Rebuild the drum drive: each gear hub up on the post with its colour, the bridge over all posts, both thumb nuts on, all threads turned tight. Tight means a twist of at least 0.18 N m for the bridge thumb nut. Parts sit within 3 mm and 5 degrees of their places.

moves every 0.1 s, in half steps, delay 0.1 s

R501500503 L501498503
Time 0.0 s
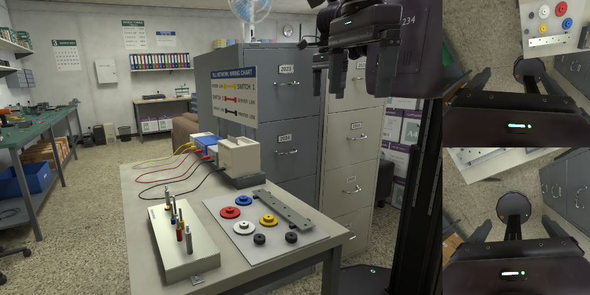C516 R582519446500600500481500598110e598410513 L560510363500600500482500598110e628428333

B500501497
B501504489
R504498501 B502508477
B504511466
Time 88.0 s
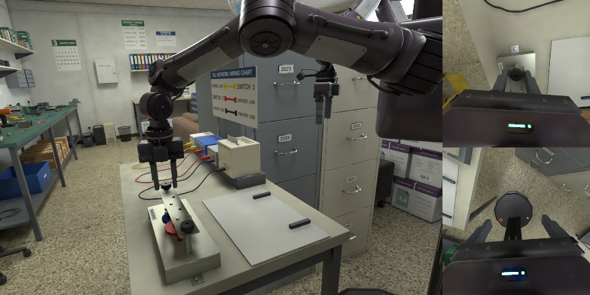C516 R588541466500600500557500582110e647432501 L460569403500600500596500529036e523478366

L503498501500382500500e499504507
L503496501500382500500e498504510
L504498500500384500500e499502507
L504498498500392500464e499502507
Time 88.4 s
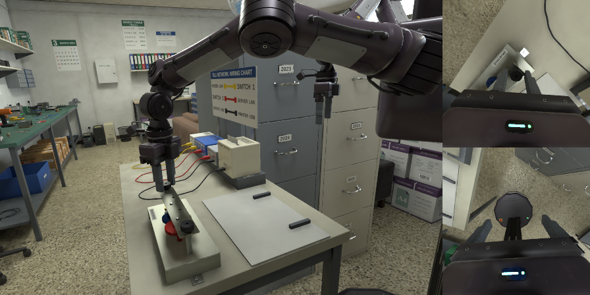C516 R588541466500600500557500582110e647432501 L460569404500600500537500593036e523478366

L504496498500432500500
hold
hold
L503498501500500500500
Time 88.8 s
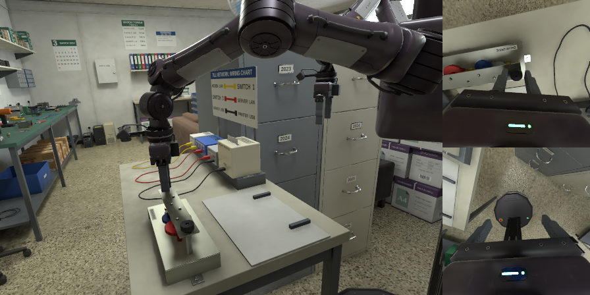C516 R588541466500600500557500582110e647432501 L460569403500600500485500599036e523478366

hold
hold
hold
L504498500500546500500
L504498500500594500500
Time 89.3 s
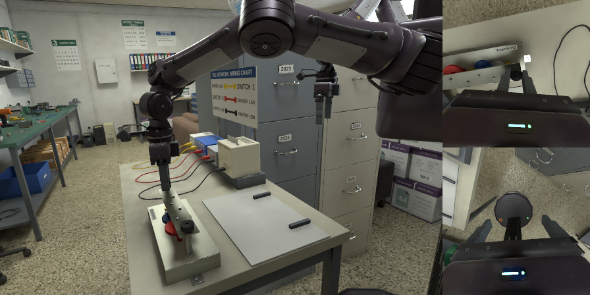C516 R588541466500600500557500582110e647432501 L460569403500600500485500599024e523478366

L504498500500608500500
L504498500500608500500
L504498500500610500500
L504498500500610500500
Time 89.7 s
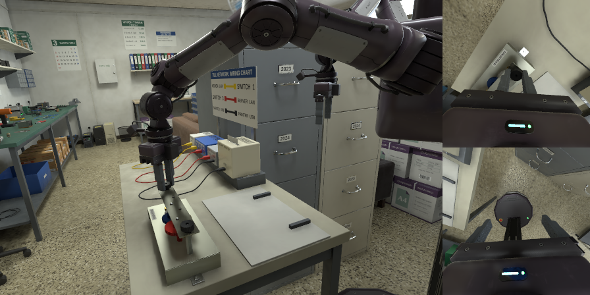C516 R588541466500600500557500582110e647432501 L460569403500600500558500581024e524474368

L504498500500610500500
L504498500500608500500
L504498500500608500500
L504498500500610500500e504494514
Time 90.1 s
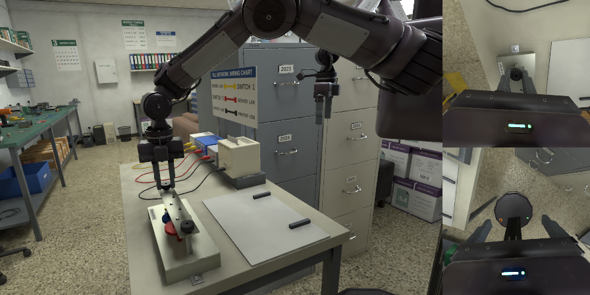C516 R588541466500600500557500582110e647432501 L460569403500600500598500521024e526469371

L504498500500610500500e499502507
L504498500500608500500e498504505
L504498500500610500500e498504505
L504498500500610500500e498506505
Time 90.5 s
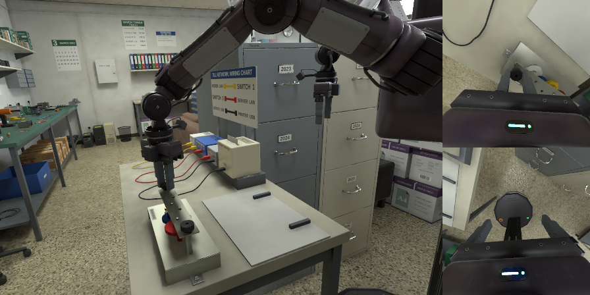C516 R588541466500600500557500582110e647432501 L460569403500600500574500433024e526467372

L504498500500608500500e498506505
L504500500500608500500e498506505
L504500500500610500500e498506505
L504500500500610500500e497508503
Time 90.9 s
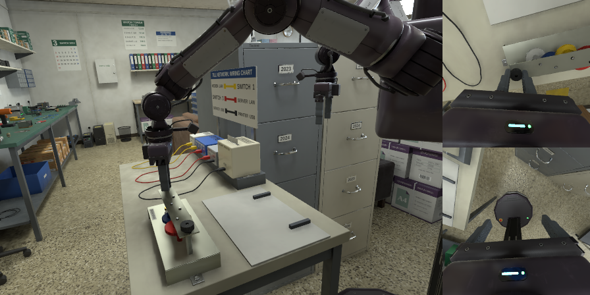C516 R588541466500600500557500582110e647432501 L460569403500600500500500400024e526467373

L504500500500610500500e498506505
L504500500500610500500e498504505
L504500500500610500500e499504503
L504500500500602500512e498506505
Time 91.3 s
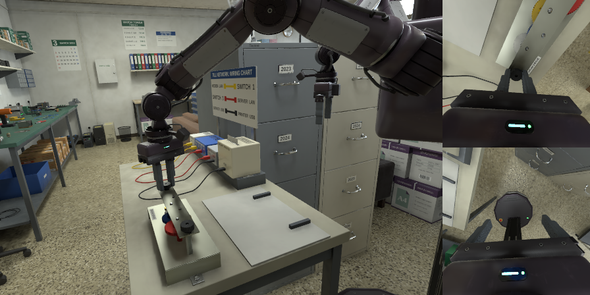C516 R588541466500600500557500582110e647432501 L460569403500600500432500426024e526467373

L504500500500562500500
hold
L504498500500502500500
hold
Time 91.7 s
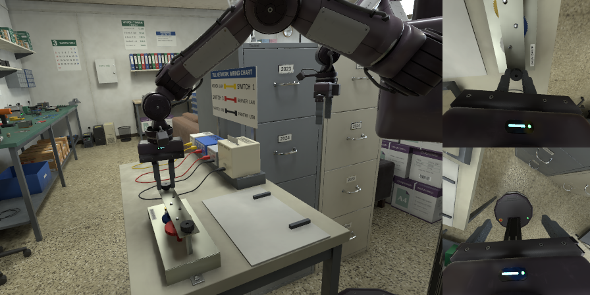C516 R588541466500600500557500582110e647432501 L460569403500600500403500477024e526467373

hold
L502498499501492502500
L502498499501450502500
L503498501500406500500
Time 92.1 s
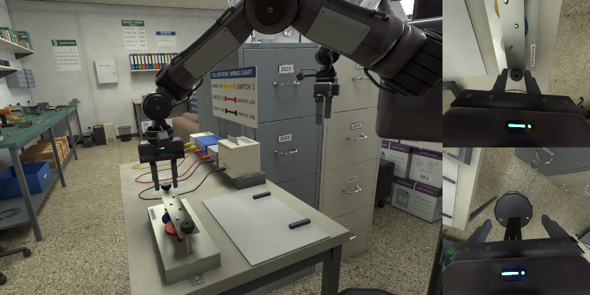C516 R588541466500600500557500582110e647432501 L460569403500600500403500475036e526467372

L503498501500386500500
L502498499500384500500
L504498498500384500500e489532490
L504498500500382500500
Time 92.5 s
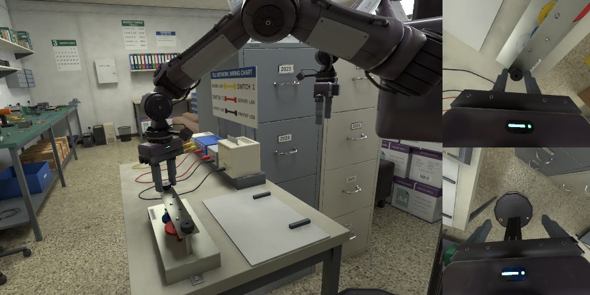C516 R588541466500600500557500582110e647432501 L460569403500600500451500413036e525471369

L504498500500384500500
L503498501500384500500
L503498501500384500500
L504498498500382500500e497510503
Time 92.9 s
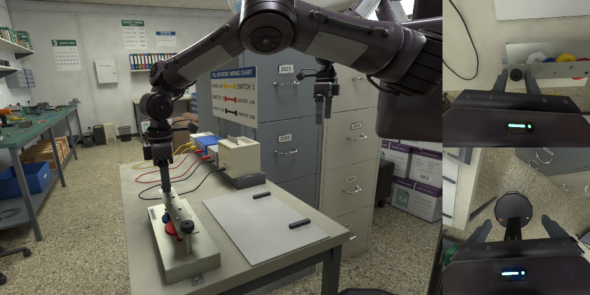C516 R588541466500600500557500582110e647432501 L460569404500600500537500407036e523477367

L504498500500384500500e499502507
L504496500500384500500e498502510
L503496501500384500500e498504510
L503498501500384500500e500500509
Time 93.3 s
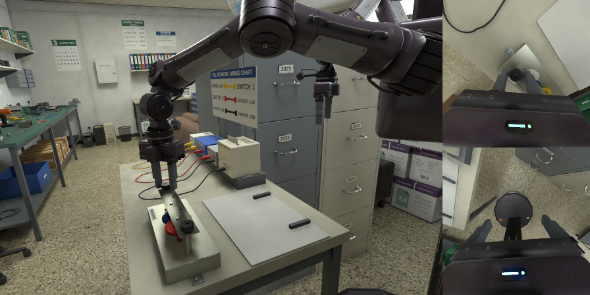C516 R588541466500600500557500582110e647432501 L460569403500600500592500461036e523478366

L504500500500384500500
L504498500500382500500e499504507
L504498498500382500500e500500509
L503496501500384500500e500500509
